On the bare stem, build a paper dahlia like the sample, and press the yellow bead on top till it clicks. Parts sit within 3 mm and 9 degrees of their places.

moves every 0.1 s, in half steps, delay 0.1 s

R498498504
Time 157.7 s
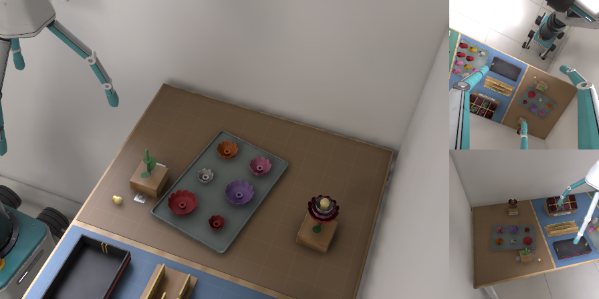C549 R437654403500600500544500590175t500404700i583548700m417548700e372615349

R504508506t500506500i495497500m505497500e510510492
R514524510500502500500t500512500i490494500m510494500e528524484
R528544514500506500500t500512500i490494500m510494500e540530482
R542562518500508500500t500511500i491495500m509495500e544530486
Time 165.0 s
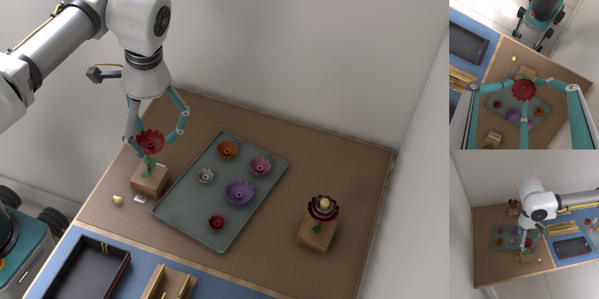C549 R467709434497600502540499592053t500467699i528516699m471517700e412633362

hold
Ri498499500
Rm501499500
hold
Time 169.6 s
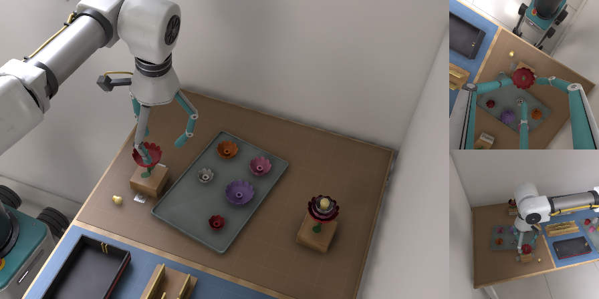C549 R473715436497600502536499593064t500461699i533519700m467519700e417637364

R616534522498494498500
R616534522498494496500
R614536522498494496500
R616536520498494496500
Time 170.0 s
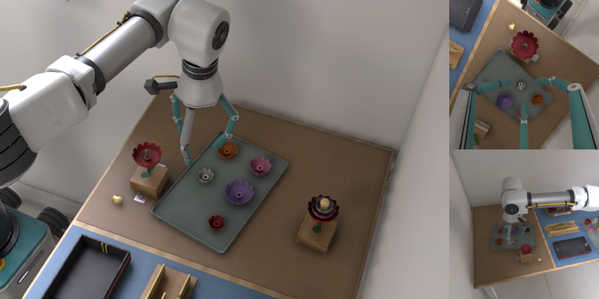C549 R492720439497600501533500594064t500461699i533519700m467519700e427644376

R614534520498494496500e552560596
R606530520e544558602
R596530518498496494500
R572534512
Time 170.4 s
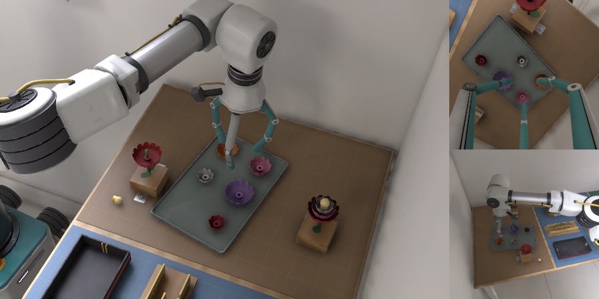C549 R512726442498600501529500596064t500461699i533519700m467519700e436654391

R546536508498498496500
R522534506
R510526504
R502514502
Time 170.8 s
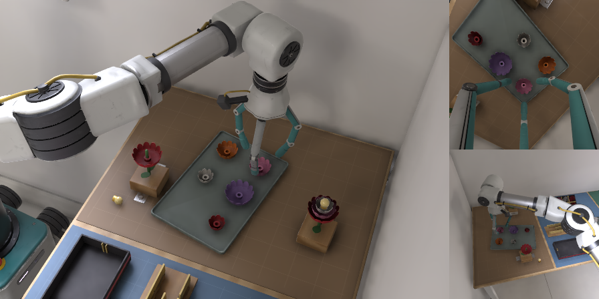C549 R522732444499600500528500596064t500461699i533519700m467519700e439661402

hold
hold
hold
hold
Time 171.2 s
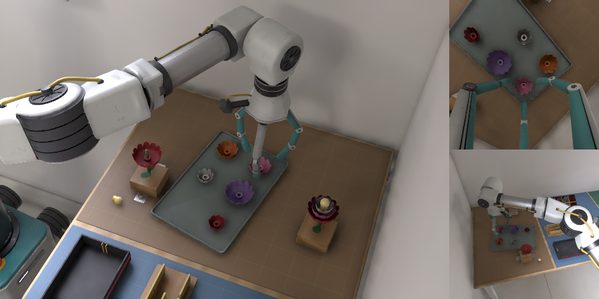C549 R522734444500600500528500596064t500461699i533519700m467519700e440662402

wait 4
R496498500
hold
hold
hold
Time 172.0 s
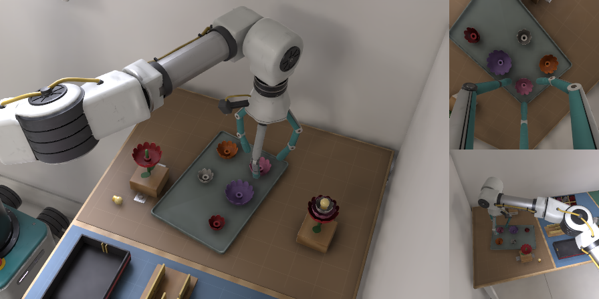C549 R522734444500600500528500596064t500461699i533519700m467519700e440662401

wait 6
R496502500t500505500i496498500m504498500
R496508500t500502500i497499500m503498500
R496516500m502499500
R496522500t500502499i497499499m503498499
R496520500t500503500
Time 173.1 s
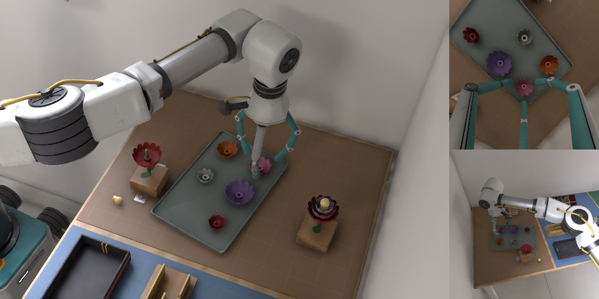C549 R522735444500600500528500596058t500464699i531518700m469518700e440663401

R498514500t500501500i498499500
Rt500501500i498499500m502499500
R498502502t500500501i501500500m499501500
Ri501501500
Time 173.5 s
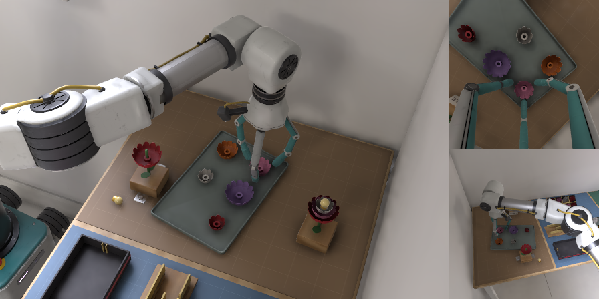C549 R522738443500600500528500596053t500466699i528516699m472516699e440664400

hold
hold
Rt500504499i498499500m502499500
Rt500507499i497498500m504498500
Ri497498500
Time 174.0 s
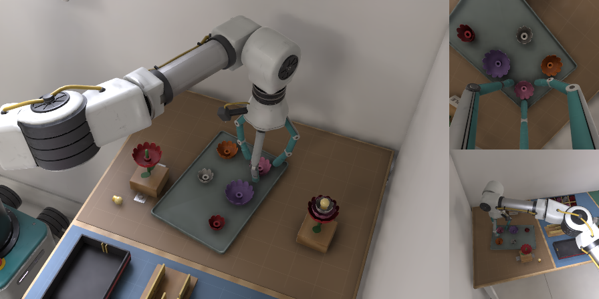C549 R522739444500600500528500596051t500469700i528517699m472516699e440664400

Rt500504500i497498500m503498500
Ri497498500m503498500
Rt500501500i500499500m500500501
Rt500501500i499499500m501499500
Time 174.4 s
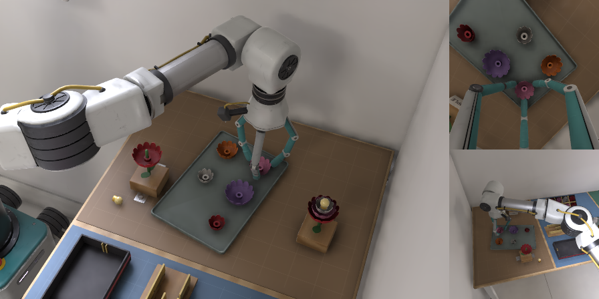C549 R522739444500600500528500596042t500474699i524514699m476514699e440664400

Rm501499500
Rt500501500i498499500m502499500
Rt500501500m502499500
hold
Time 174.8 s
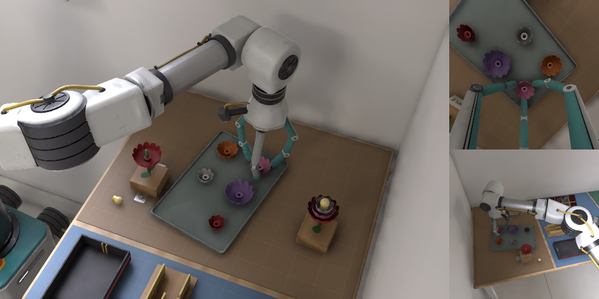C549 R522739444500600500528500596041t500474699i524514699m476514700e440664400

hold
R496484500t500501500e500494510
R496468500
R486446500
R470434498502500500500
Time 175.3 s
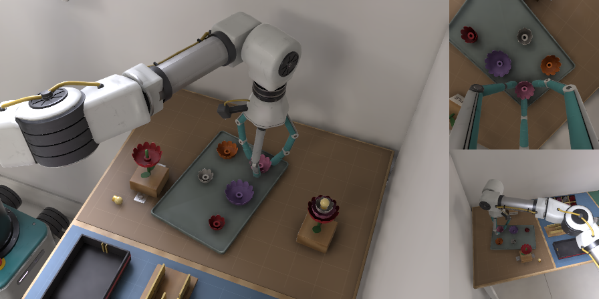C549 R522736443500600500528500596040t500475699i524513699m476514700e440663400

R442434492502502500500e474448440
R412438484502504500500e460436408
R388444482502506500500e450430396
R374448478504506500500
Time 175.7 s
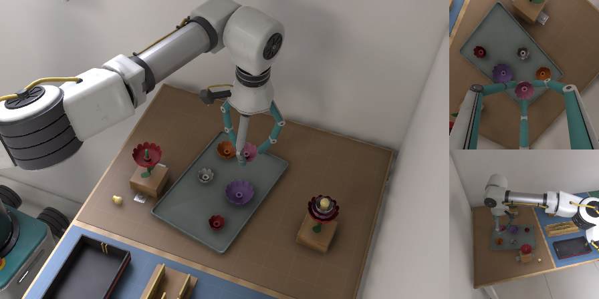C549 R512725442501600501529499596040t500475700i524513699m476514700e436654392

R370450478504508502500
R368452478
R368452482502506502500e434450420
R372454482502506502500e432452428
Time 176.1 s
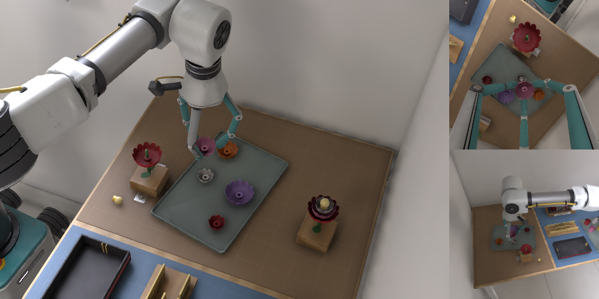C549 R491717438501600502533497594040t500475700i524513699m476514700e425643374

R380456484502506502500e434458436
R394464484502506502500e442468446
R418480488502504502500
R440498494
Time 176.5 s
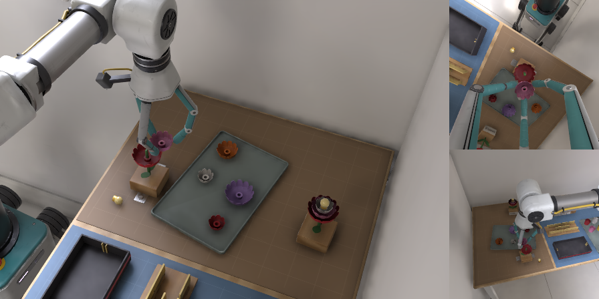C549 R471711435501600504536496593040t500475700i524513699m476514700e414635362

R466508498
R484514500
hold
hold
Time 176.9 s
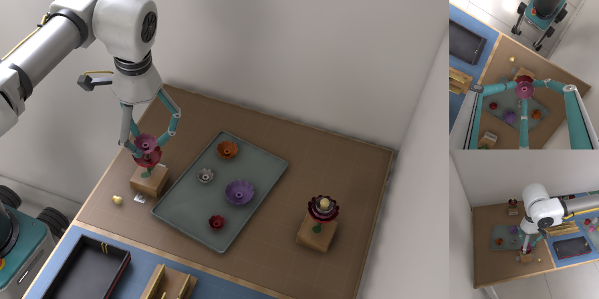C549 R466712434501600504537496593040t500475700i524513699m476514700e410634358

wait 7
R500500504
hold
hold
R500498504
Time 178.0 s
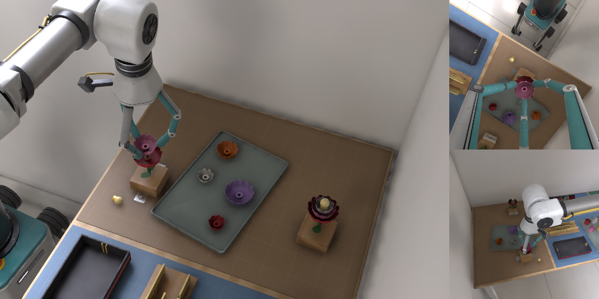C549 R466713434501600504537496593040t500475700i524513699m476514700e410634358

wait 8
R500502504
R500504504
R500508504
R500508502
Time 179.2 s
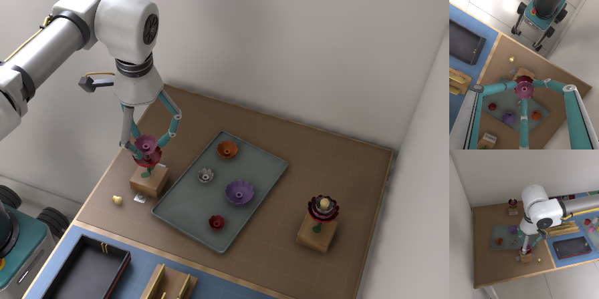C549 R466713435501600504537496593040t500475700i524513699m476514700e411634359

R498510502
R498512502
R498514502
R500512502
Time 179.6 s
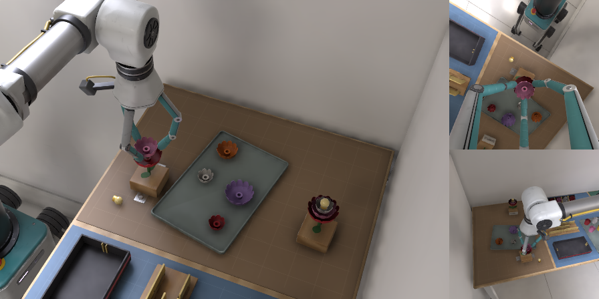C549 R466715435500600504537496593040t500475700i524513699m476514700e411635358

R500508502
hold
hold
R498500504
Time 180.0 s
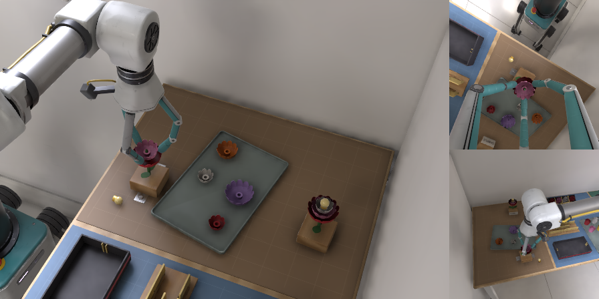C549 R466717434501600504537496593040t500475700i524513699m476514700e412636358

hold
hold
hold
Ri499500500
Rt500499500i500500501m500500501
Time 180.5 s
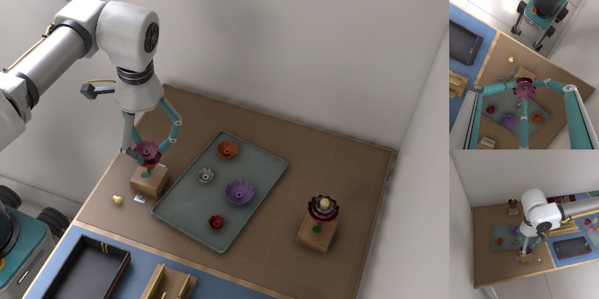C549 R466717435501600504537496593040t500475700i524513699m476514700e412636358

R500498502i501500500m499501500
Rt500498500i502501500m498501500
Rt500497500i502501499m498501499
Rt500494500i504503500m496502500
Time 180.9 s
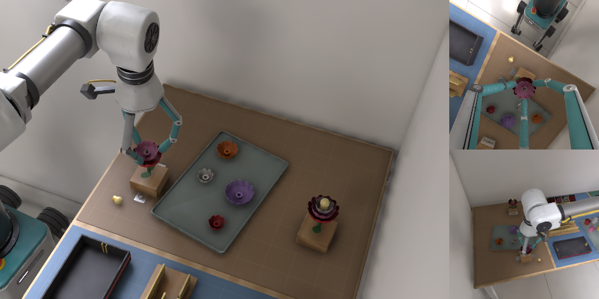C549 R466717435501600504537496593043t500473700i525514700m475514700e412636358

Ri502502500
Rm498501500
hold
hold
Ri501500500
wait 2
R498482502e494492500
R502466504500502500500
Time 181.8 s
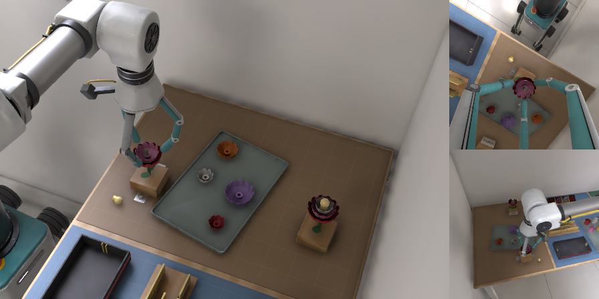C549 R466717435501600504537496593052t500468700i528516699m472516700e412636358

R522466506498506500500
R546482508498510500500
R572510510498514500500
R588534510496516500500e552530546
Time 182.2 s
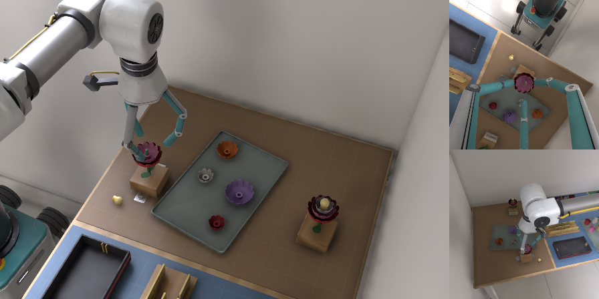C549 R469713435501600504539496592052t500468700i528516699m472516700e412634361

R596548510496516500500e556532554
R598556510496516500500
R586558510496516500500
R568562508496514500500
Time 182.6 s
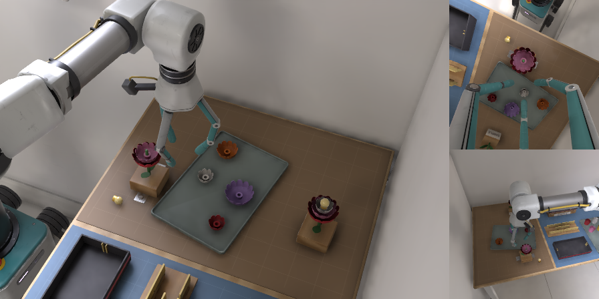C549 R484720436500600502548499588052t500468700i528516699m472516700e421639369

R546562506
R524556504498506498500
R510542504e512520504
R502528504
